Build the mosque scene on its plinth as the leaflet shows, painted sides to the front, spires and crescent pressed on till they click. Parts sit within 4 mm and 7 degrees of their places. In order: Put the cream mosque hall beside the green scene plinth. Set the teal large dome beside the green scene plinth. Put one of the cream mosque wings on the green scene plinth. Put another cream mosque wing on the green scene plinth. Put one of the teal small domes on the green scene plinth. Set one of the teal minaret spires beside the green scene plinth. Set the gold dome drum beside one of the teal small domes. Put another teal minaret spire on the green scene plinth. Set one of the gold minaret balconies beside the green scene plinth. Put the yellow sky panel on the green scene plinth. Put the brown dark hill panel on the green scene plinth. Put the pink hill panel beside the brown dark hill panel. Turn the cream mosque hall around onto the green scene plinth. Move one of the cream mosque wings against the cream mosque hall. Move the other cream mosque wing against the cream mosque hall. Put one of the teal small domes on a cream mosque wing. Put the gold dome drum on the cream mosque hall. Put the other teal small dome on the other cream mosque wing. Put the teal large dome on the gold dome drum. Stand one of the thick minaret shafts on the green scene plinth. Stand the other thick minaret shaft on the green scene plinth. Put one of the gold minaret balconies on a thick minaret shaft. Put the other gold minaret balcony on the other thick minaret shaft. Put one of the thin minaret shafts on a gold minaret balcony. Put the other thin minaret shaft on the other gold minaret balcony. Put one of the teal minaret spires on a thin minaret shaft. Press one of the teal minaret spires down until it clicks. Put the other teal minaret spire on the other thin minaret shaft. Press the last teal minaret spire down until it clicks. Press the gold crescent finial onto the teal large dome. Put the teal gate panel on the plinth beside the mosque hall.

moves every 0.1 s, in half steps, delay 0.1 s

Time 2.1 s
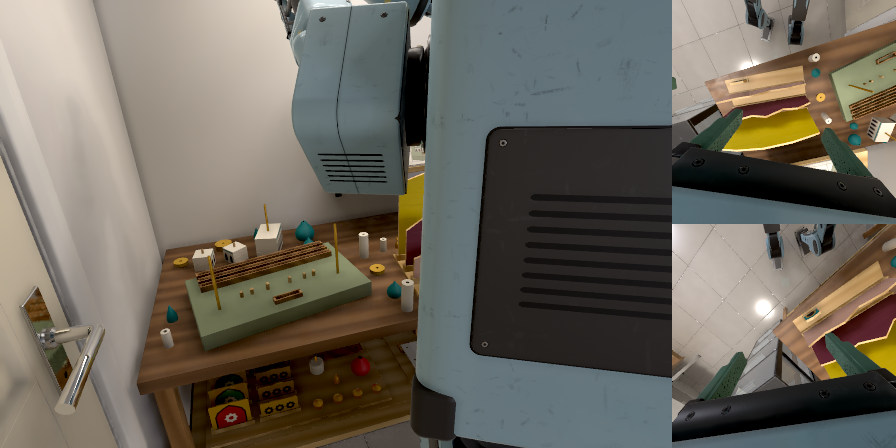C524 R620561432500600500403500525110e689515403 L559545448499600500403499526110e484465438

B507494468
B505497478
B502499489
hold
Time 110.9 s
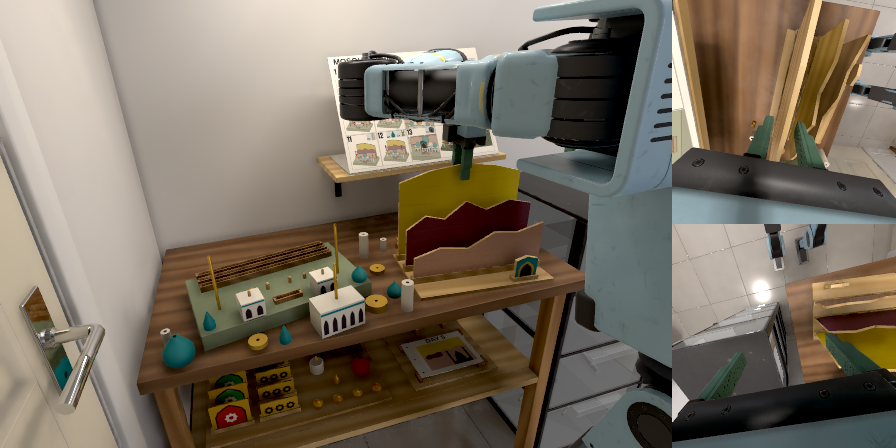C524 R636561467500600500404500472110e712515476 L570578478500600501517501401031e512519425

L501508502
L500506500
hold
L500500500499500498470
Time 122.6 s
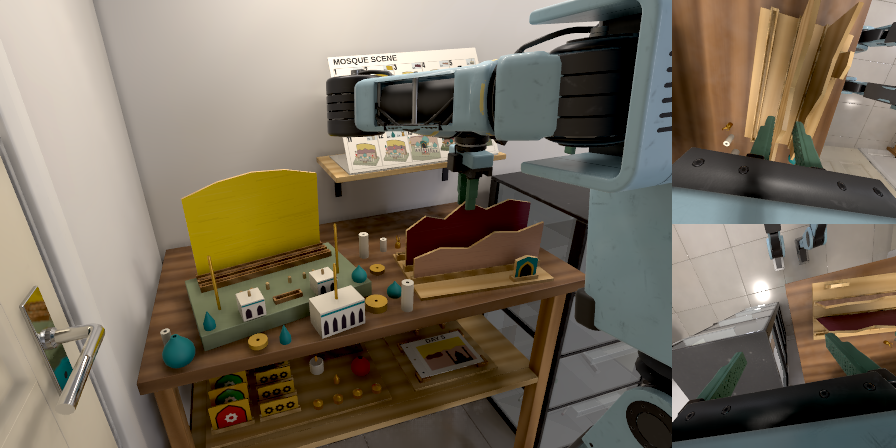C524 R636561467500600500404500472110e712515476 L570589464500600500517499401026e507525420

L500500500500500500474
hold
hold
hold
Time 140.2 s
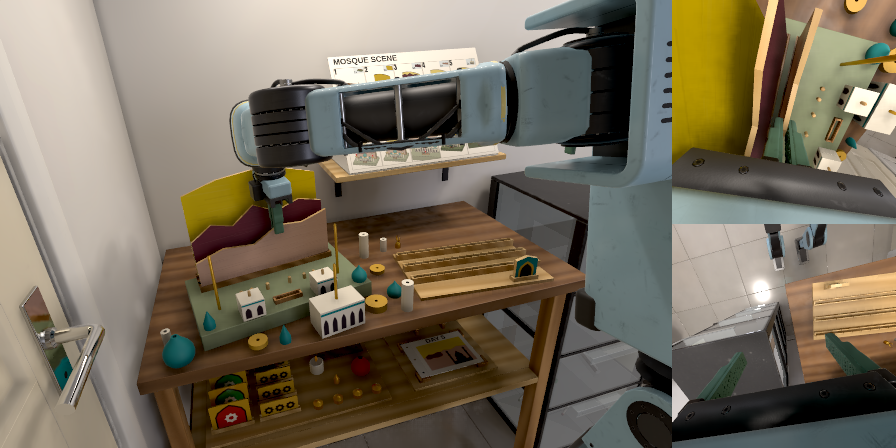C524 R636561467500600500404500472110e712515476 L464594455500600507544506410006e485524378

L501510502
L503510501497500504500
L503508501497500504500
L503506501
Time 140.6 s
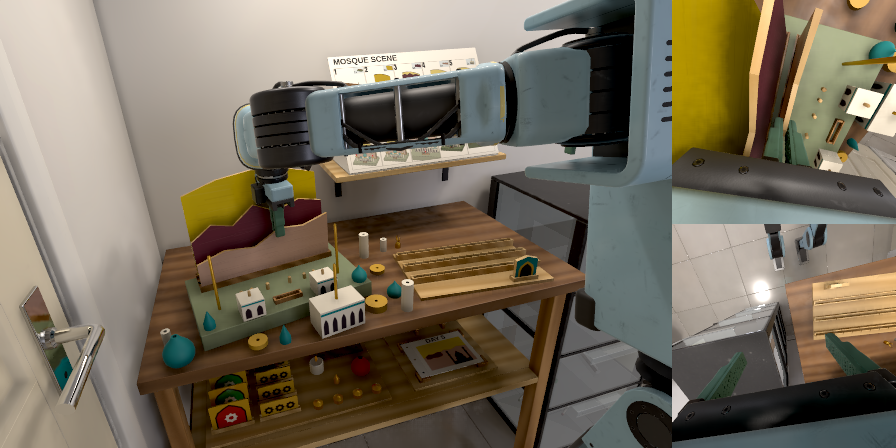C524 R636561467500600500404500472110e712515476 L464596455498600505543506410006e485524379

hold
hold
L500500500500500500510
L500500500500500500507
hold
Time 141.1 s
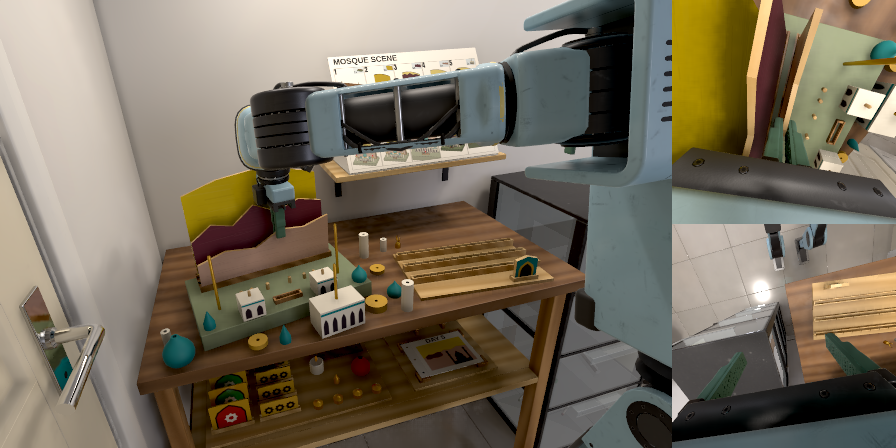C524 R636561467500600500404500472110e712515476 L464597455497600506543506410014e485524379

hold
L500496500
L500472500
L500442500e496474493
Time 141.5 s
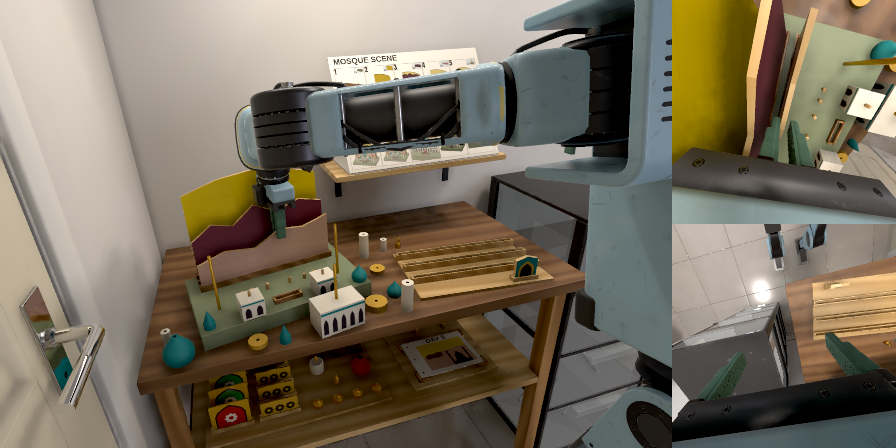C524 R636561467500600500404500472110e712515476 L464596455497600505543506410013e485524379

L500420500500496500500
L502414499497492499500
L503426494492482502500
L506442490488472504500
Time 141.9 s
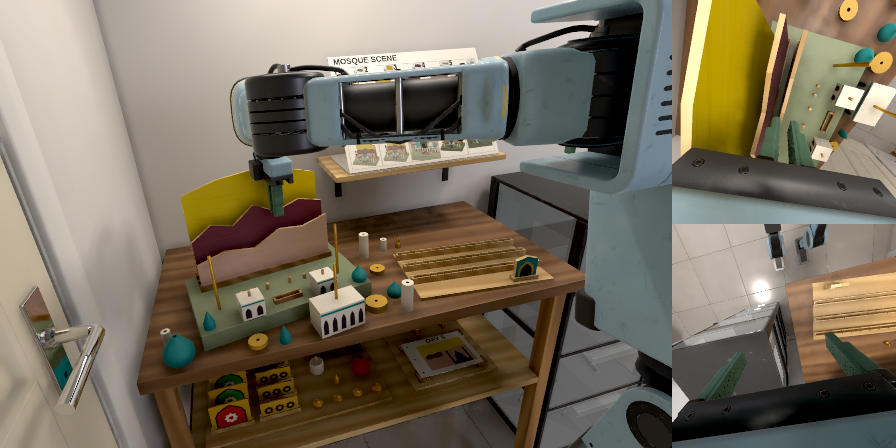C524 R636561467500600500404500472110e712515476 L464579455497600504547505412013e484518377

L513454482488466502500
L520462474488466502500
L526474464486466503500
L530486459486466503500
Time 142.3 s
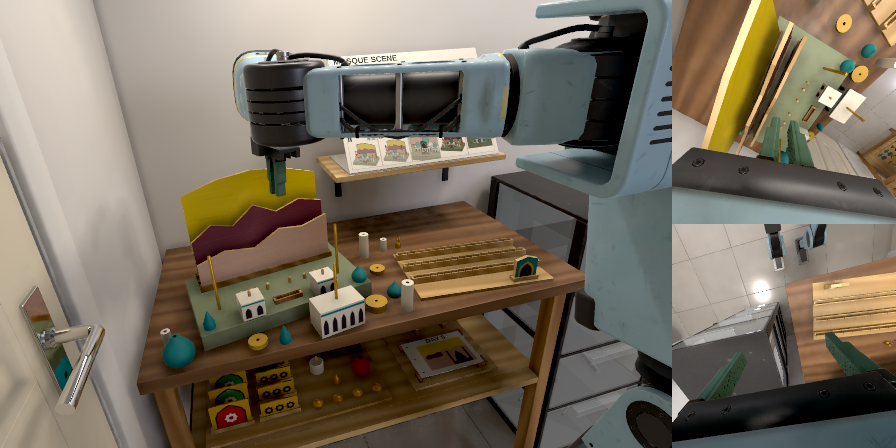C524 R636561467500600500404500472110e712515476 L468569450495600494567499426013e484515376

L531500456488466502500
L532510458488466502500
L533520460488466502500
L530528462486466503500
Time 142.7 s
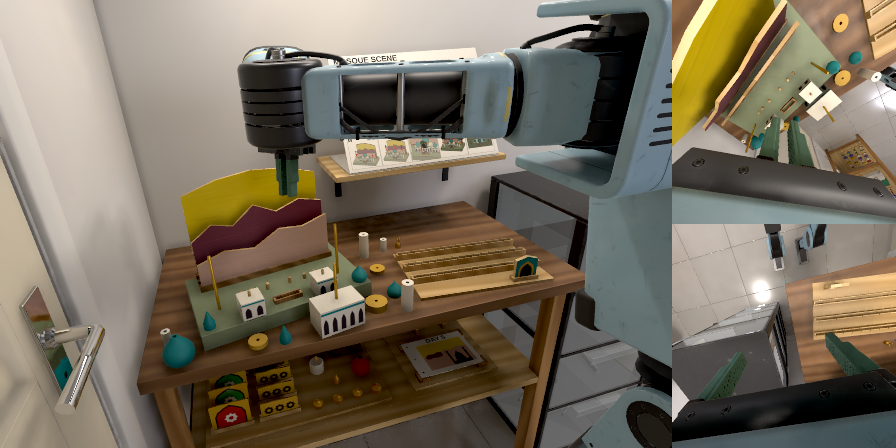C524 R636561467500600500404500472110e712515476 L475570441496599483584495446013e483516372

L527532465486466503500
L526536468488466502540
L524538469488468502540
L523540470488468502540
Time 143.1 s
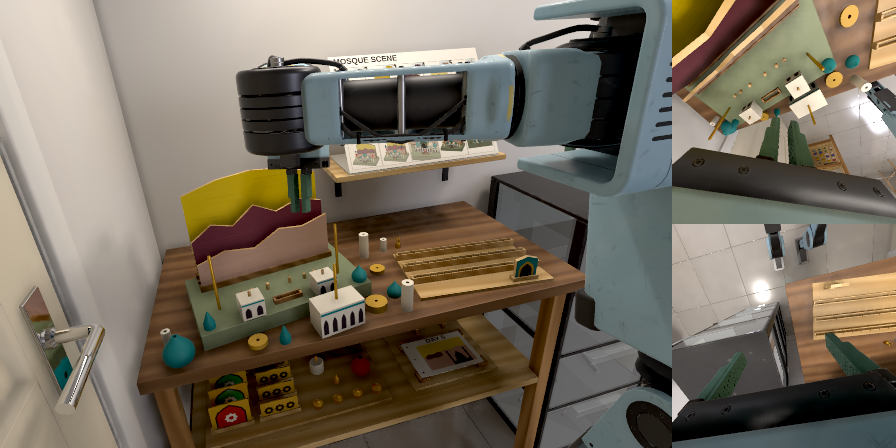C524 R636561467500600500404500472110e712515476 L480576434499597474594493467019e483517371

L522542473488466502540
L520542474488466502540
L519542476488466502540
L519544476488466502533e500506504
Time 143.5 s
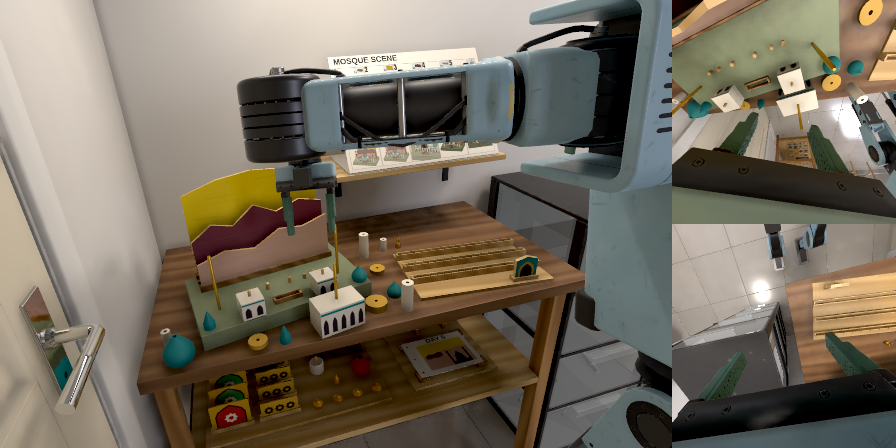C524 R636561467500600500404500472110e712515476 L485586427505593465600493496084e483521370

L519544476488466504500
L520542478488468504500
L520542478488468502500
L520544478488466502500
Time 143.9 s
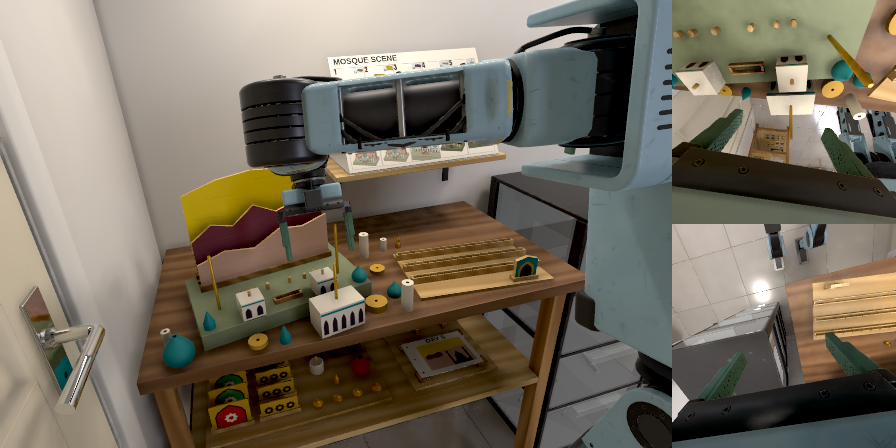C524 R636561467500600500404500472110e712515476 L489596422513590458598496521110e483523371

L518544479488468504500
L516538483490472503500
L511522490494484501500
hold
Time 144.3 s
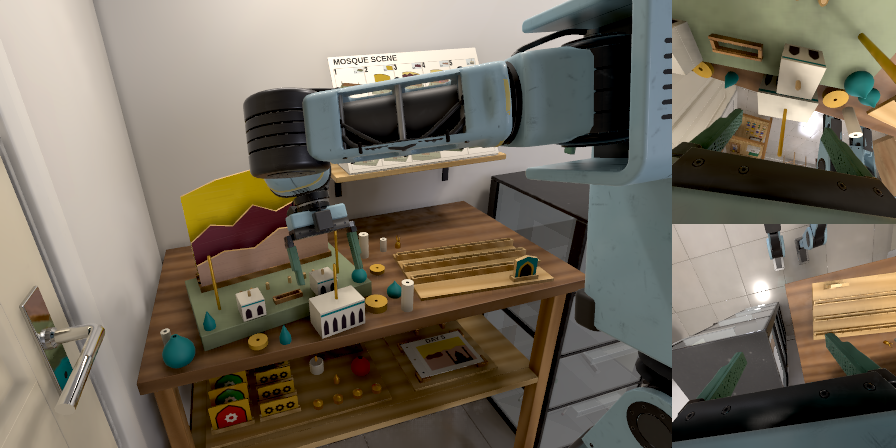C524 R636561467500600500404500472110e712515476 L493604418521587455590500543110e484526372

hold
hold
L499530498502498499500
L499558498
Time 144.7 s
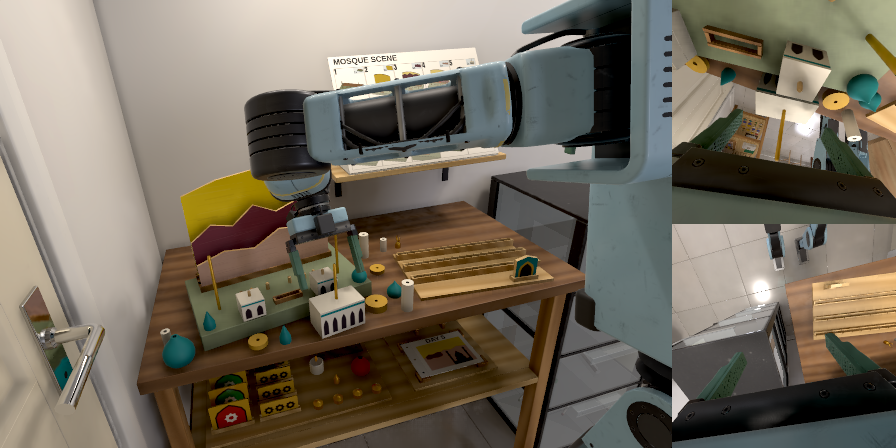C524 R636561467500600500404500472110e712515476 L493607418522587455590500544110e484526372

L499562498
L498546501
L499528498
L500514500
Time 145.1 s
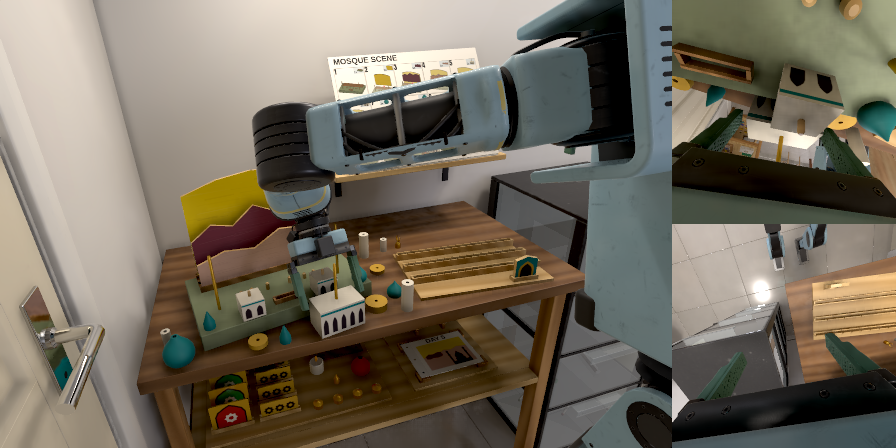C524 R636561467500600500404500472110e712515476 L493617418522587455590500544110e485530375

L500504500
hold
L500500500500500500460
L500500500500500500460
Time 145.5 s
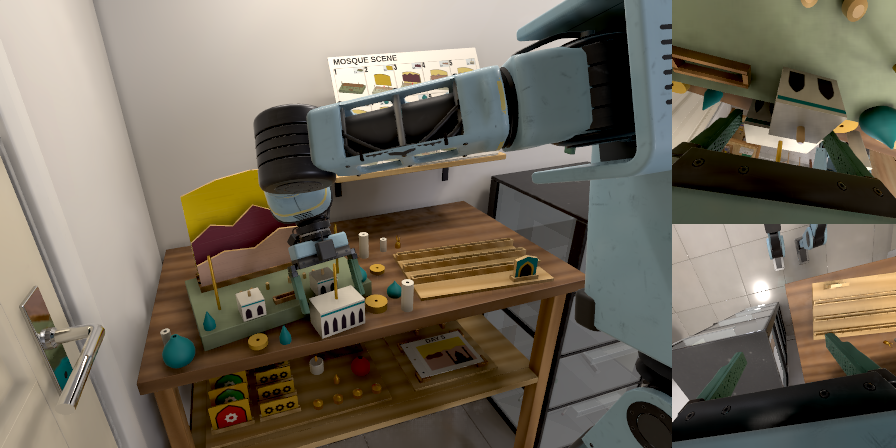C524 R636561467500600500404500472110e712515476 L493618418522587455590500544105e485531376

L500500500500500500460
L500500500500500500460
L500500500500500500490
L500500500500500500490
L500500500500500500490
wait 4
L497482499500512500500
L495464498500526500500
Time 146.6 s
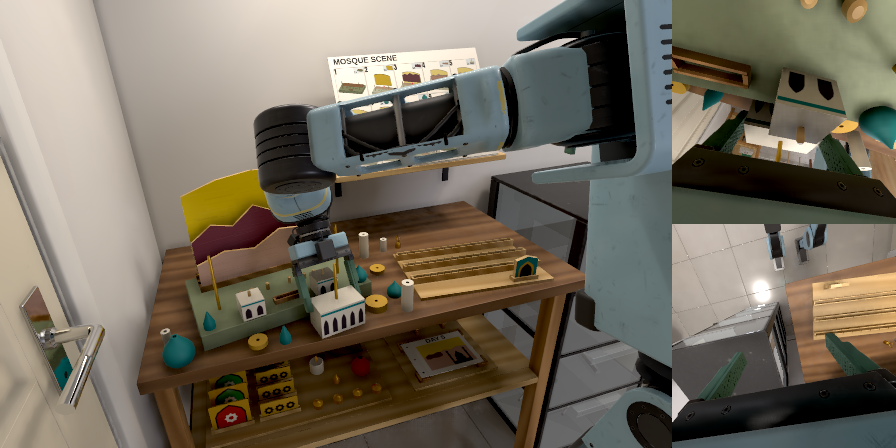C524 R636561467500600500404500472110e712515476 L493618418522587455590500543094e485530375

L494456501500532500500
L496458500500534500500
L494460501500536500500
L491460500499538498500e497480499
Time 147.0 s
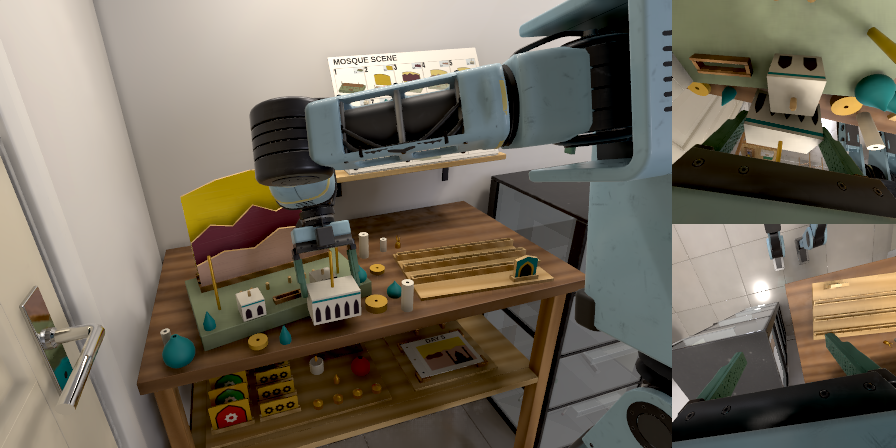C524 R636561467500600500404500472110e712515476 L492609418510587452598500520094e484527374

L492460502499538498500
L492460502500536500500
L492462502500536500500
L490460503500536500500
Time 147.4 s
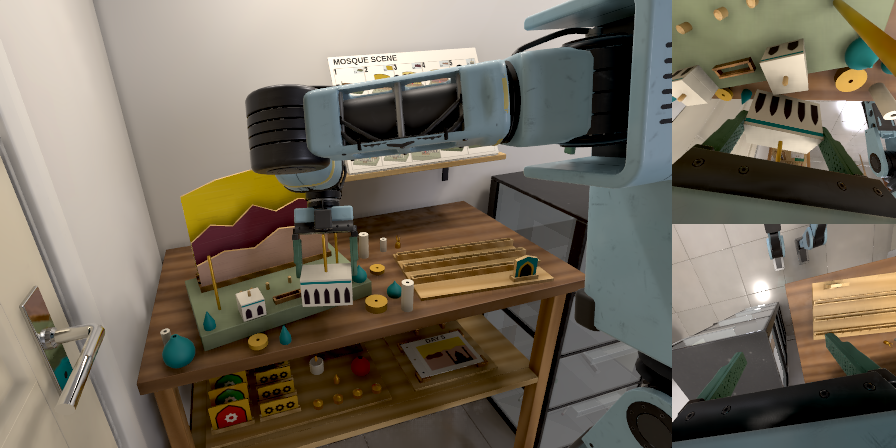C524 R636561467500600500404500472110e712515476 L490601418498587451600499495094e484524373

L492460502498536501500
L493460504498536501500
L493462504499536498500
L491460505499536498500
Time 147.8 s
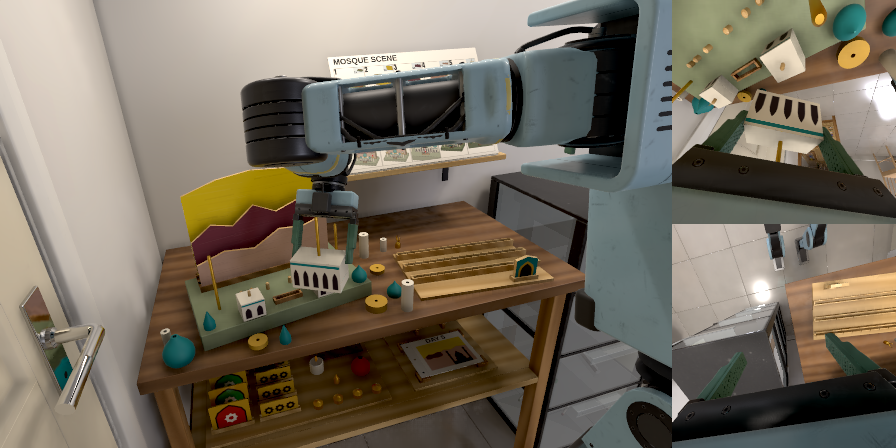C524 R636561467500600500404500472110e712515476 L488592419483587454594500465094e483521371

L491460505500536500500
L491460505500536500500
L491462505500536500500
L491462505500536500500
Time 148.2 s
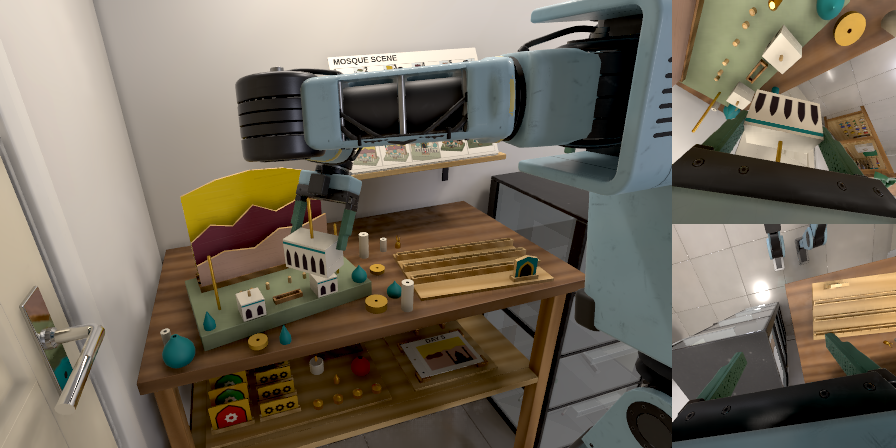C524 R636561467500600500404500472110e712515476 L486583420471587460580499440094e483519367

L489462506500536500500
L489462508498538501500
L487462509498536501500
L484462508500536500500
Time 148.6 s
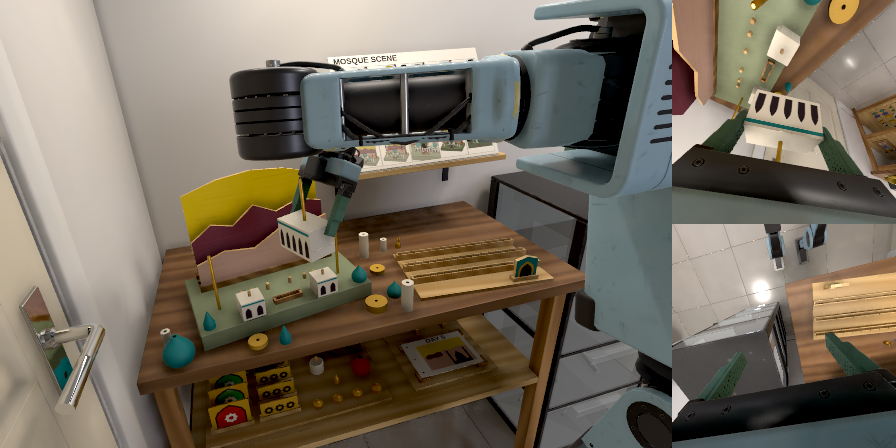C524 R636561467500600500404500472110e712515476 L484575421461587470560499420094e483517364

L481464510500536500500
L479468511500536500500
L474474516500536500500
L468480517500536500500
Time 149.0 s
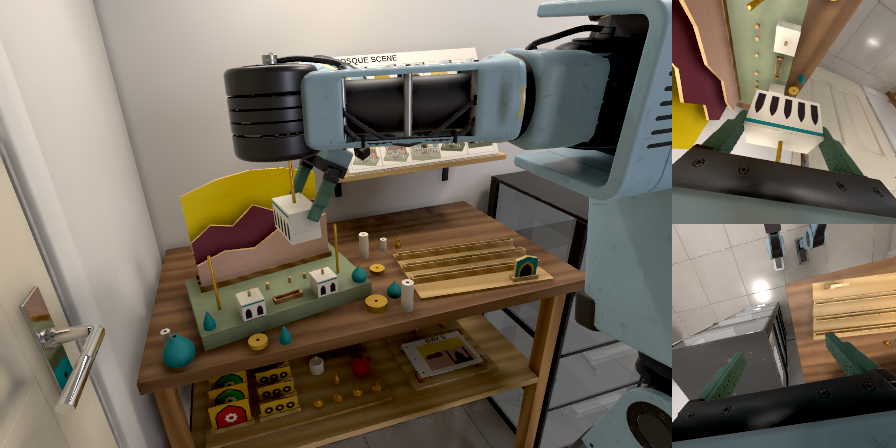C524 R636561467500600500404500472110e712515476 L479568424454587481536499407094e483516358

L466492518500536500500
L464504517501536502500
L468516517501536502500
L473522514500538500500
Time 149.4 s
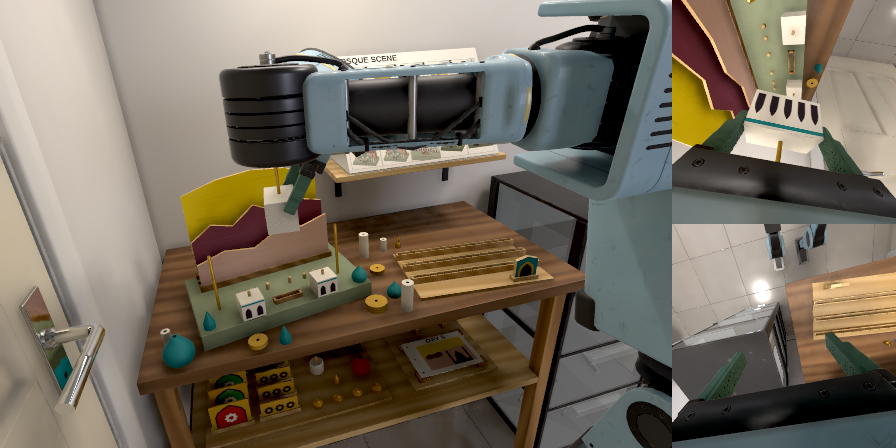C524 R636561467500600500404500472110e712515476 L472567427451587495510499400094e483516354

L480528513500538500500
L483532511500536500500
L487536509500536500500
L489534508500536500500
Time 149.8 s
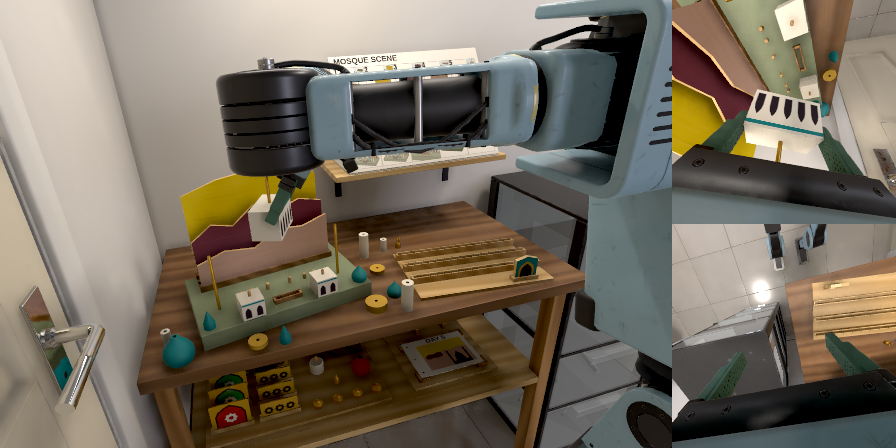C524 R636561467500600500404500472110e712515476 L467574430451587508482499402094e484517348

L491536509500536500500
L495536507502536499500
L497538506502536499500
L497536506501536502500
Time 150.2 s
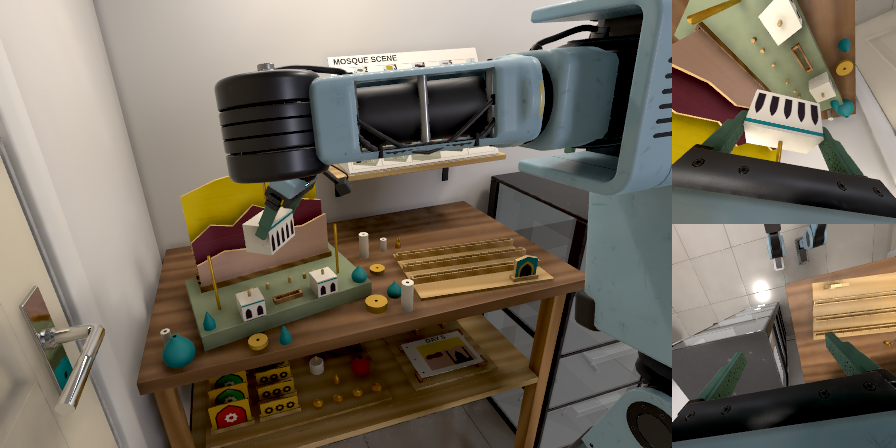C524 R636561467500600500404500472110e712515476 L465582432456587521456499410094e485518344

L497536506500536500500
L497538506500538500500
L496536505500536500500
L499536503500536500500
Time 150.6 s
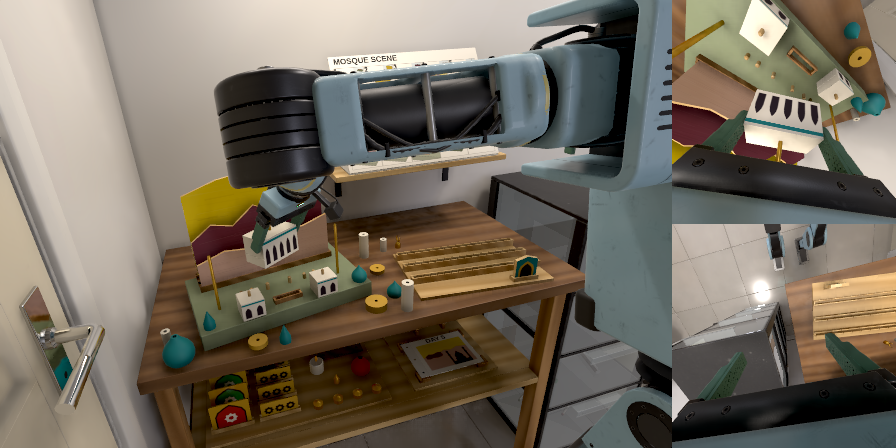C524 R636561467500600500404500472110e712515476 L465589434462587532435499424094e485518342

L500536504500536500500
L500538504500536500500
L500536504502534499500
L501534502502528499500
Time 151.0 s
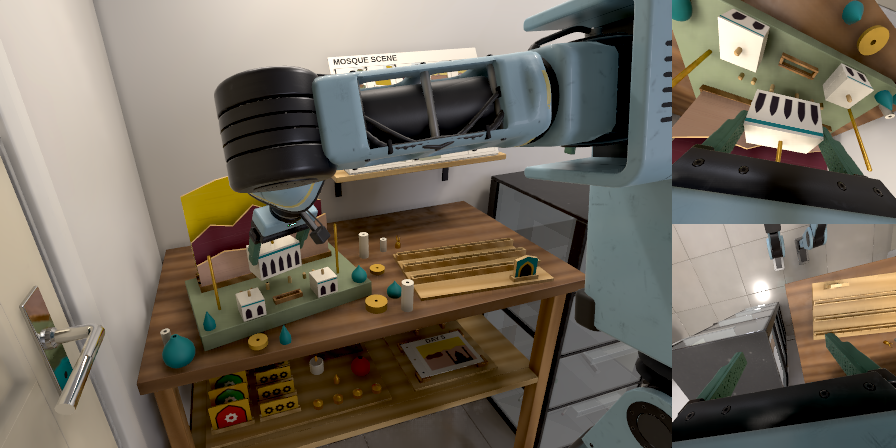C524 R636561467500600500404500472110e712515476 L465598435472587540417499444094e485518341

L500520500501516502500
L500506500
hold
hold
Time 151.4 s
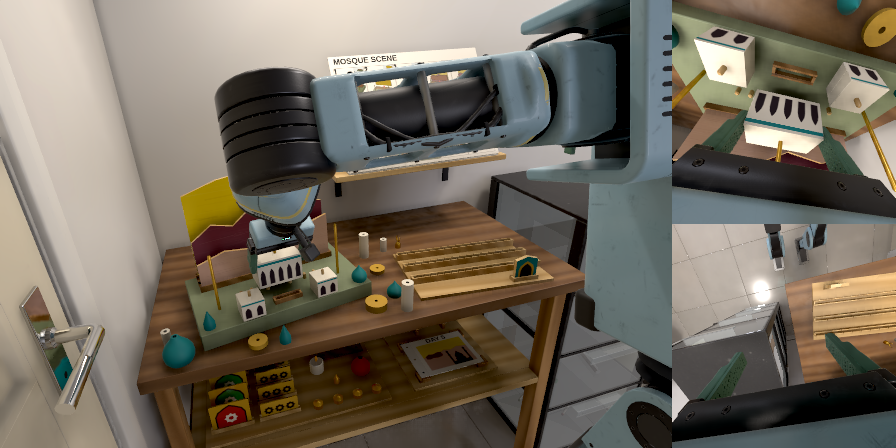C524 R636561467500600500404500472110e712515476 L465603435478587544410499456094e485519342

L500500500
L501504502
L501506502
L501506502
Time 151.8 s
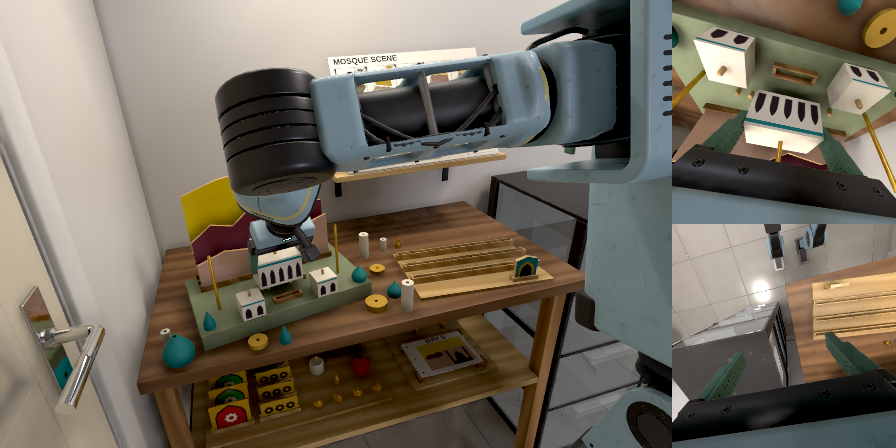C524 R636561467500600500404500472110e712515476 L465604435477587544410499456094e485519343

L501506502
L500508500
L502508499
L501508497
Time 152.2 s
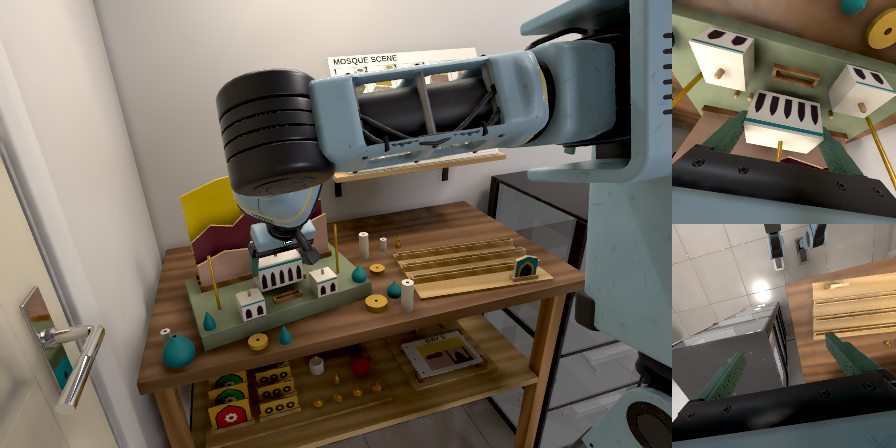C524 R636561467500600500404500472110e712515476 L465605435477587544410499456094e485519344

L500510500
L500512500499502498500
L500510500
L502508499
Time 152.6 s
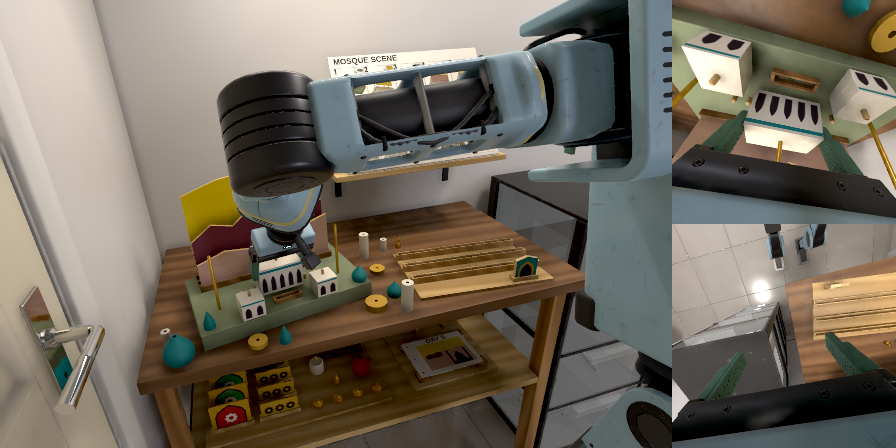C524 R636561467500600500404500472110e712515476 L465608435478587544410500457094e484520345

L502506499
hold
hold
L502502499500500500513
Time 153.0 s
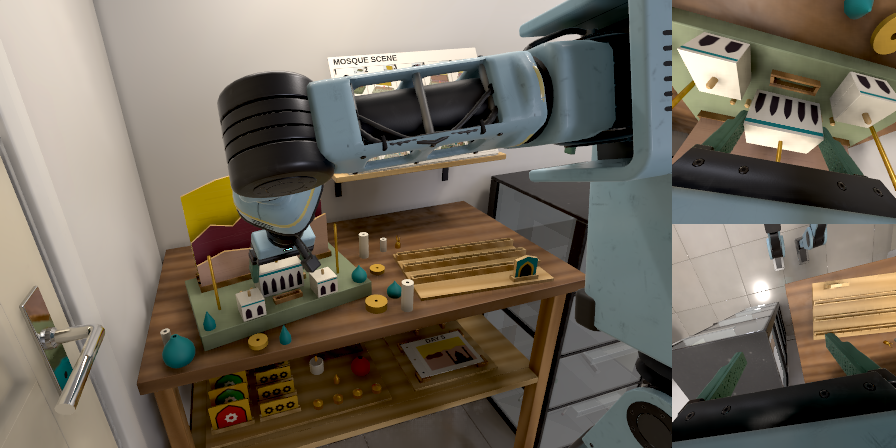C524 R636561467500600500404500472110e712515476 L465609435478587545410500456094e484520345

hold
L500502500
hold
L500494500
L500470500
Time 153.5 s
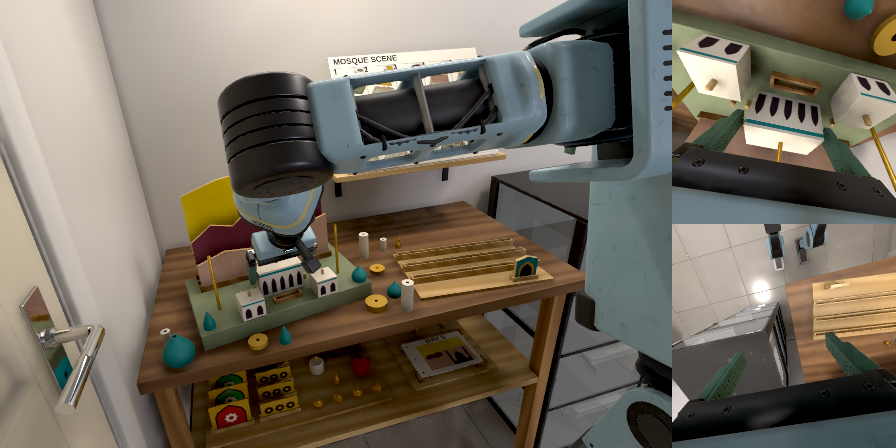C524 R636561467500600500404500472110e712515476 L465609435478587545410500456107e484520345

L500446500499498498500
L502448499497488495500
L506462499496478493500
L510480497495470491500
